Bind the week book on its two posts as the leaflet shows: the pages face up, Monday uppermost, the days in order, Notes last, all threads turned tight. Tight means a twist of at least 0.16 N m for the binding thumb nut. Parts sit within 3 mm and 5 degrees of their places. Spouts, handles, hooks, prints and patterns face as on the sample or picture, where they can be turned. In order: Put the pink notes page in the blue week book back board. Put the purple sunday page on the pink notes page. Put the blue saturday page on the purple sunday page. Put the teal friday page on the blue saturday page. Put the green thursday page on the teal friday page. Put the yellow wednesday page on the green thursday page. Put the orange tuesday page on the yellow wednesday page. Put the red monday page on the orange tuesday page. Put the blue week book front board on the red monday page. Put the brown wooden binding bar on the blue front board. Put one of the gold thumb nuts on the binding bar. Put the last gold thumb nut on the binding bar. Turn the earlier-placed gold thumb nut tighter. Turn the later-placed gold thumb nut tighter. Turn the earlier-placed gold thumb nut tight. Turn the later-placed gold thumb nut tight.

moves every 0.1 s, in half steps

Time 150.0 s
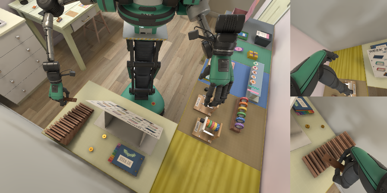C561 R389699349505600508494509401009t517530607i518562608m506545562r490543556l478542551e381613446 L560613318500600500498500600096t515512623i521394624m504394625r487393622l472396602e591625391

R470456470497486497500
R484476485499492497500
R494490494498496499500
R498498499
hold
hold
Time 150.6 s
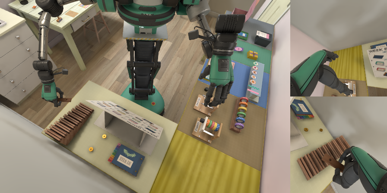C561 R386694345505600507499507400009t517530607i518562608m506545562r490543556l478542551e381612444 L560613318500600500498500600096t515512623i521394624m504394625r487393622l472396602e591625391

B500500502
B501499509
B503498520
B504496532
B506495543
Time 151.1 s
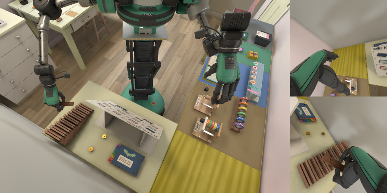C561 R392694337505600507506507400009t517530607i518562608m506545562r490543556l478542551e381612437 L568613321500600500491500600096t515512623i521394624m504394625r487393622l472396602e593625395

B507494552
B508494560
B509494568
B510493574
B511492579
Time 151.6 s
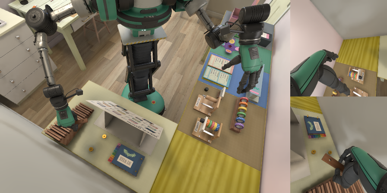C561 R419694308503600508529507405009t517530607i518562608m506545562r490543556l478542551e384612405 L594613333500600500468500595096t515512623i521394624m504394625r487393622l472396602e601625410

B511492582
B511492584
B511492584
B511491583
B511492580
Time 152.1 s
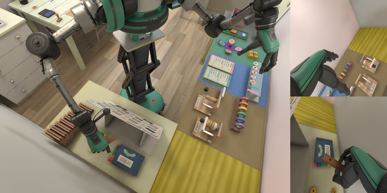C561 R462694283500600509556507417009t517530607i518562608m506545562r490543556l478542551e400612365 L621613358500600500442500581096t515512623i521394624m504394625r487393622l472396602e606625434

Rt498502498i502491496 B510492575
B509493569
B508494562
B508495554
B506495545
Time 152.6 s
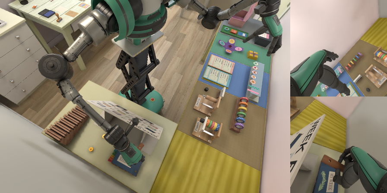C561 R496694273498600509572507431009t516529607i518562608m506545562r490543556l478542551e421612337 L636613380500600500426500567096t515512623i521394624m504394625r487393622l472396602e604625453

B504496535
B503497524
B502499512
hold
hold
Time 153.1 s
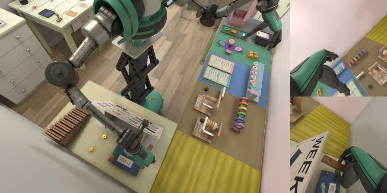C561 R508694271498600509577507437009t516529607i518562608m506545562r490543556l478542551e429612329 L640613388500600500421500562096t515512623i521394624m504394625r487393622l472396602e603625459

hold
hold
hold
R496508491500498500500
R490518480501494497500
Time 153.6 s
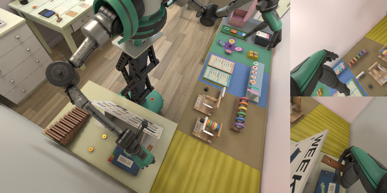C561 R508695270498600509578507437009t516529607i518562608m506545562r490543556l478542551e429613330 L640613388500600500421500562096t515512623i521394624m504394625r487393622l472396602e603625459

R481536469500490496500
R473550459500486494500
R469566456497484493500
R470576463496484491500
R480582482493488492500
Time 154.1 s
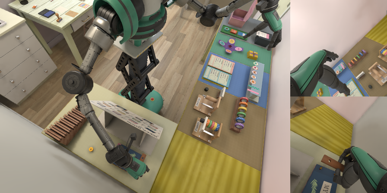C561 R502709261503600508584502446009t516529607i518562608m506545562r490543556l478542551e436629333 L640613388500600500421500562096t515512623i521394624m504394625r487393622l472396602e603625459

R492578501489492494500
R499560507
R499538507
R501518502t501502498i501492495
R498508501498500501500
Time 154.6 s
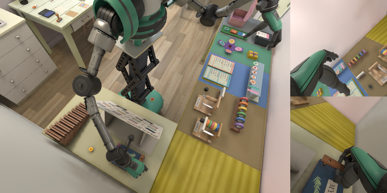C561 R501722262505600504586497449009t516529607i518562608m506545562r490543556l478542551e442638336 L640613388500600500421500562096t515512623i521394624m504394625r487393622l472396602e603625459

R500500500
hold
hold
R501502502499496503500
R501504502497492503500
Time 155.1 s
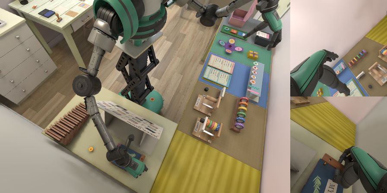C561 R501723262504600503587498451009t518529607i518562608m506545562r490543556l478542551e442638336 L640613388500600500421500562096t515512623i521394624m504394625r487393622l472396602e603625459

R501508502495490504500
R501510502495492504500
R501510502497494503500
R500510500
R500510500
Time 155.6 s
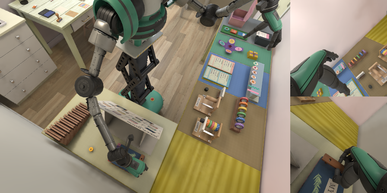C561 R501725262502600500590499456009t518529607i518562608m506545562r490543556l478542551e444639336 L640613388500600500421500562096t515512623i521394624m504394625r487393622l472396602e603625459

R500510500
R500510500
R500510500
R500510500
R500510500t498503498
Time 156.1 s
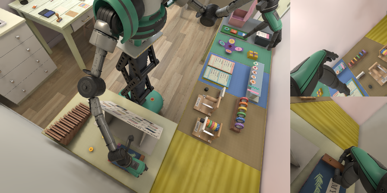C561 R501728262502600500590499456009t518529607i518562608m506545562r490543556l478542551e446641337 L640613388500600500421500562096t515512623i521394624m504394625r487393622l472396602e603625459

R500510500
R500510500
R500508500
R498508501
hold
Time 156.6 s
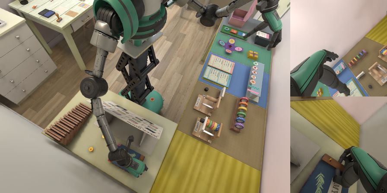C561 R501731262502600500590499456009t517529607i518562608m506545562r490543556l478542551e448642337 L640613388500600500421500562096t515512623i521394624m504394625r487393622l472396602e603625459

R500502500
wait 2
Rt499502499i501494497
R500498500t500501500i501498499
R500494500t500499500i500501500
R500486500t500498500i500501500
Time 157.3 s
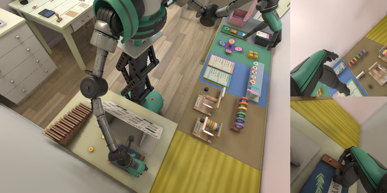C561 R501730262502600500590499456010t517529607i518563608m506545562r490543556l478542551e448642337 L640613388500600500421500562096t515512623i521394624m504394625r487393622l472396602e603625459

R500468500t500497500i500502500
R500452500t500497500i500502500
R500448500t499495500i499507500m500499502r500499501l500499501
R501456502t499493499i498509499m500499506r500499502l500500503
R501474502t500495499m500498507r500498506l500499504
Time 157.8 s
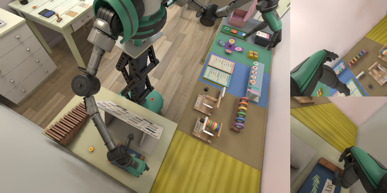C561 R501720262502600500590498456019t516522607i517570608m506544565r490542557l478542552e440637336 L640613388500600500421500562096t515512623i521394624m504394625r487393622l472396602e603625459

Rm500499507r500499504l501498506
Ri500501500m500500506r500499507l501498503
Rr500499505l501500502
Rl500500502
Rt500500501i500501501m500500501r500500501
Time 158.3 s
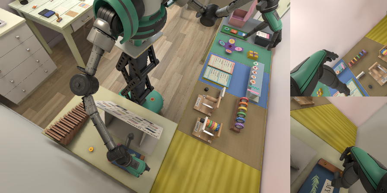C561 R501719262502600500590499456023t517520606i517573607m506543573r490540565l478540557e440636336 L640613388500600500421500562096t515512623i521394624m504394625r487393622l472396602e603625459

Rt500498506i500505508m500500507
Rt502488515i501516516m499505526l501499501
Rt501477517i503526516m498529545
Rt498473510i504523508m497552542r500500501
Rt499479502i506514500m499552525
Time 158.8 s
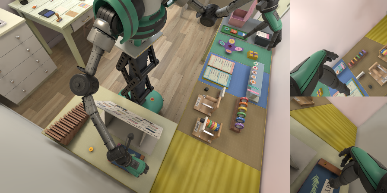C561 R501719262502600500590499456070t517499624i519600625m503568619r490540565l479539559e440636336 L640613388500600500421500562096t515512623i521394624m504394625r487393622l472396602e603625459

Rt498490499i505506499m503534506
Rt499496499m503518500
hold
hold
hold
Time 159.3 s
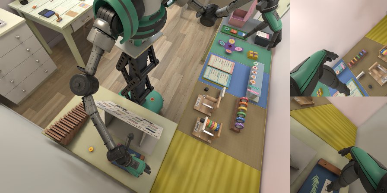C561 R501719262502600500590499456096t515488623i524606624m506606625r490540566l479539559e440636336 L640613388500600500421500562096t515512623i521394624m504394625r487393622l472396602e603625459

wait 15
R484494502502500499500t500506501i500495501m500498500
R465488503t500513502i500490501m500492500
R435482509504502499500t500517501i500485501m500488500e452470509
R410482513503504497500t500515501i500488500m500488500e440464516
R393488519503506497500t500512500i500488500m500488500
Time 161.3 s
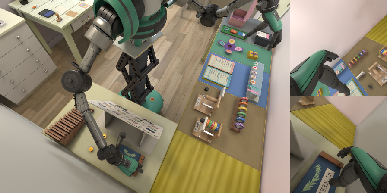C561 R489716264503600502589498454073t515505624i524591625m506595625r490540566l479539559e431631338 L640613388500600500421500562096t515512623i521394624m504394625r487393622l472396602e603625459

R388496526503506497500t500512500i500488500m500488500
R387506535501506497500t500510500i500488500m500488500
R387512541499508498500i500489500m500488500
R390516549497508499500i500495500m500489500
R392516552497508499500t500502500i500496500m500495500e454500568
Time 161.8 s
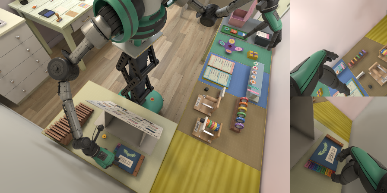C561 R464717271505600502586496449045t515517625i524575625m506578625r490540566l479539559e416628351 L640613388500600500421500562096t515512623i521394624m504394625r487393622l472396602e603625459

R392514552496508500500t500503500m500497500e460500566
R391514546496508501500i500497500
R395516540497508503500t500511498i499494499m500494499r500500498l500500498
R406522534497506503500t500501500i500501500m500499500r501500500l500500501
R434528522i500502500r500500501l500500501
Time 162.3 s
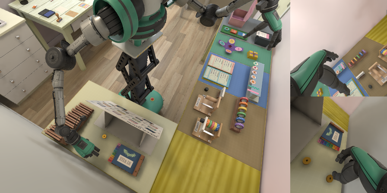C561 R436721283505600498582495444031t515524624i523570625m506571625r490540565l479539558e409630366 L640613388500600500421500562096t515512623i521394624m504394625r487393622l472396602e603625459

R462530513r500500501
R486518503
R496508501
hold
hold
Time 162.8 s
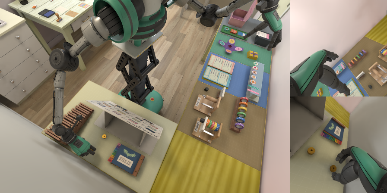C561 R429726285505600497582495443037t515521625i523573625m506573625r490540566l478539560e411633367 L640613388500600500421500562096t515512623i521394624m504394625r487393622l472396602e603625459

R500506500
R500516500
R500522500500502500500
R500524500
R500522500
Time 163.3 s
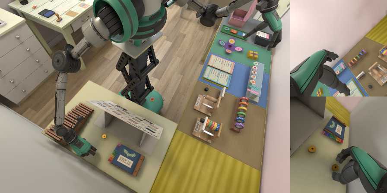C561 R429730285505600497582495442037t515521625i523573625m506573625r490540566l478539560e413636366 L640613388500600500421500562096t515512623i521394624m504394625r487393622l472396602e603625459

R500518500
R500510500
R500504500
hold
hold
Rt500507500i500495500m500495500
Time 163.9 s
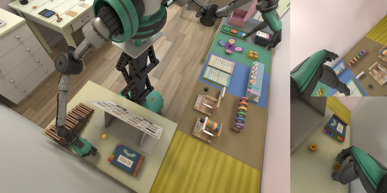C561 R429733286504600497582495443037t515521625i523573625m506573625r490540566l478539560e415637365 L640613388500600500421500562096t515512623i521394624m504394625r487393622l472396602e603625459

Rt500512500i500489500m500489500
Rt500505499i500499500m500499500
Rt500509498i500497499m500497499r500500498l500500498
Rt501512497i499495499m500495498r500500497l501500497
Rt501512497r500500497
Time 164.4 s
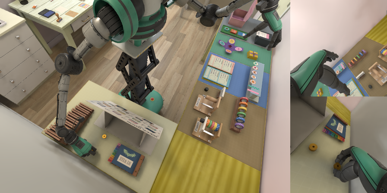C561 R429733285504600497582495443018t516532623i523565625m506566625r490540564l479539558e415637365 L640613388500600500421500562096t515512623i521394624m504394625r487393622l472396602e603625459

Rr500500497l501501497
Rr500500497
Rr500500497l501500498
Rt500508498r500500497l500500498
Rl500500498
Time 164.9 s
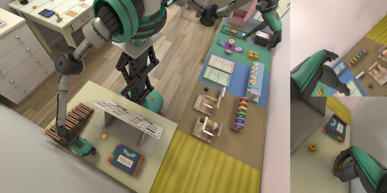C561 R429733285504600497582495443017t516533623i523564625m506566625r490540560l479540555e415637365 L640613388500600500421500562096t515512623i521394624m504394625r487393622l472396602e603625459

Rr500501497l500500498
hold
R500492500t501509498i500496499m500494499l500501498
R500480500r499501498e486482502
R506466498
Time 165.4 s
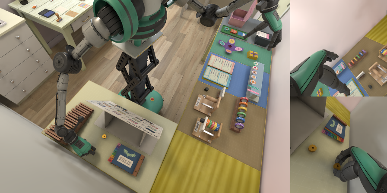C561 R429730285504600497582495443017t515532624i524564625m507565626r490541557l478541551e414636365 L640613388500600500421500562096t515512623i521394624m504394625r487393622l472396602e603625459

R517458495
R544458486500498500500m499494497r500502499l500501499
R576468474502498499500
R596476461502498499500e506482457
R603482452502498499500e517484441
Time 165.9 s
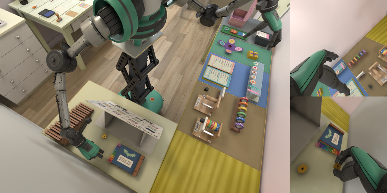C561 R443722280504600498582495443017t515532624i524564625m506565625r490543556l478542550e411630362 L640613389500600500421500562096t515512623i521394624m504394625r487393622l472396602e603625459

R604484447502498499500
R601484446502498499500
R602482448
R603482450499498498500
R604482454e548498444
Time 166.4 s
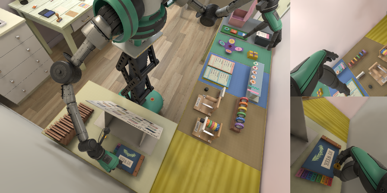C561 R472718266505600499583496445017t515532624i524564625m506565625r490543556l478542550e421629346 L640613388500600500421500562096t515512623i521394624m504394625r487393622l472396602e603625459

R603482456
R602482459498500501500
R600488464496502501500
R581498472
R552514483
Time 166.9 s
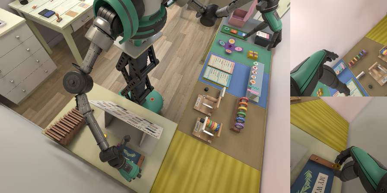C561 R496716256504600498583496444017t515532624i524564625m506565625r490543556l478542550e435631335 L640613388500600500421500562096t515512623i521394624m504394625r487393622l472396602e603625459

R523520493
R508512499
hold
hold
hold
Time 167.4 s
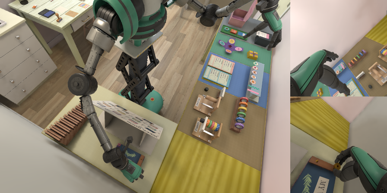C561 R497718256504600498583495445017t515532624i524564625m506565625r490543556l478542550e439634335 L640613388500600500421500562096t515512623i521394624m504394625r487393622l472396602e603625459

R499500498
R499504496499502498500
R499508496t500510497m501495499
R497510499
R497508499502502499500
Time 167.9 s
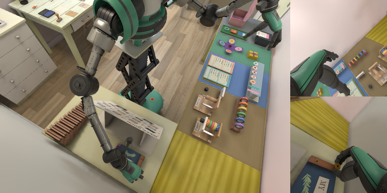C561 R497720255505600498582494444017t515532624i524564625m507565626r490543556l478542550e440635335 L640613388500600500421500562096t515512623i521394624m504394625r487393622l472396602e603625459

R500508500
R500510500500500500500
R501510502
R500508500
R500508500
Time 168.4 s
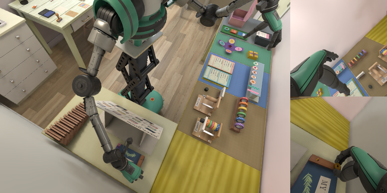C561 R497722255505600498582495443017t515532624i524564625m507565626r490543556l478542550e442637336 L640613388500600500421500562096t515512623i521394624m504394625r487393622l472396602e603625459

R500506500
Rt501508498i499497499m499495498
R500502500
hold
Rt501509497m500495498
Rt501505499i500499500m500497499
R498498501t500501500i501500500m500500501
R500496500t500499500i500501500m500501500
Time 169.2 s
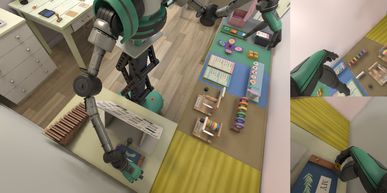C561 R497723256505600498582494444018t515532624i524564625m506566626r490543556l478542550e442638336 L640613388500600500421500562096t515512623i521394624m504394625r487393622l472396602e603625459

R500494500t500498500i500502500m500502500
R500482500t500498500i499502500m500502499
R499462498t500497500i500503500m500503500
R497446499t500491500i500507500m500507500r500498504l500499503
R494438502m500505500
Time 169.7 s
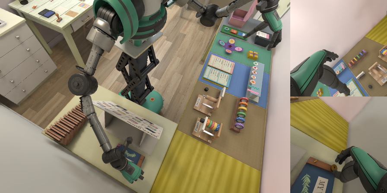C561 R497716255505600498582494443027t515527624i523568625m506570626r490543556l478541551e438633335 L640613388500600500421500562096t515512623i521394624m504394625r487393622l472396602e603625459

R476442516502496499500r500498507l501498506
R446452532503488497500r500500504l501499503
R421468549504484499500r500500504e428446525
R410480556504482499500r500500502l500500502e433458536
R409490563503482501500r500500502
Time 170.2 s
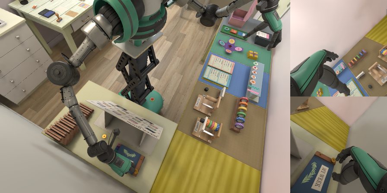C561 R483705264506600500587494451037t515521624i523573625m506573625r490541563l478540556e422621339 L640613388500600500421500562096t515512623i521394624m504394625r487393622l472396602e603625459

R408498567503484501500r500500502
R409506569501486502500l500500502
R408514567498486501500r500499501
R409528563497486499500r500499501e473536578
R410544554499486498500e489544565
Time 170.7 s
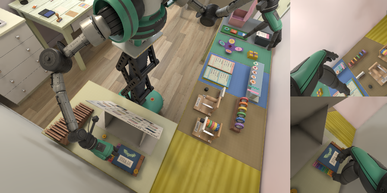C561 R460708281506600499593494463037t515521624i523573625m506573625r490540566l478540559e410624358 L640613388500600500421500562096t515512623i521394624m504394625r487393622l472396602e603625459

R420556554499486498500e499540550
R432560562499486498500e498530544
R452552573500490500500
R478540584499492503500
R494532576500494504500
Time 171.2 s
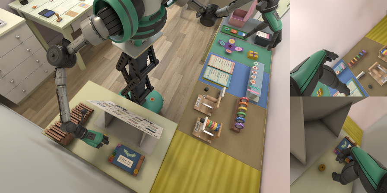C561 R446721298507600499596493473037t515521624i523573625m506573625r490540566l478540559e408630372 L640613388500600500421500562096t515512623i521394624m504394625r487393622l472396602e603625459

R501530549
R503524523501500502500
hold
hold
hold
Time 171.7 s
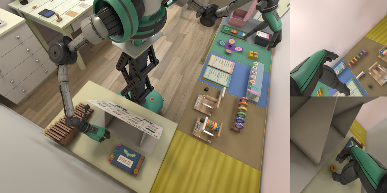C561 R446726305505600499596495474037t515521624i523573625m506573625r490540566l478540559e408632376 L640613388500600500421500562096t515512623i521394624m504394625r487393622l472396602e603625459

hold
R501508502
R500516500
R502522499
R500524500
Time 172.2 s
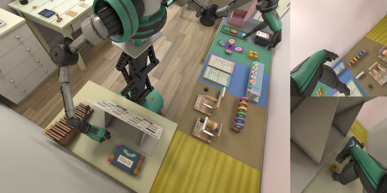C561 R446728305505600499596495474037t515521624i523573625m506573625r490540566l478540559e409633375 L640613388500600500421500562096t515512623i521394624m504394625r487393622l472396602e603625459

R500524500
R500520500
R500512500
hold
Rt500499500
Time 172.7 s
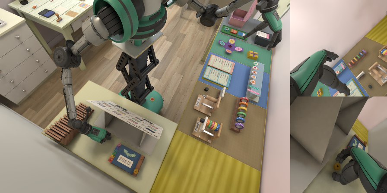C561 R446733305505600499596495474037t514521624i523573625m506573625r490540566l478540559e411636374 L640613388500600500421500562096t515512623i521394624m504394625r487393622l472396602e603625459

hold
Rt501501501i500498500m500497500
Rt501507501i500492500m500491500
Rt501511500i500489500m500489500
Rt501505499i500498500m500498499l501500500
R502502499t501511497i500496499m500496498r500501498l501500498
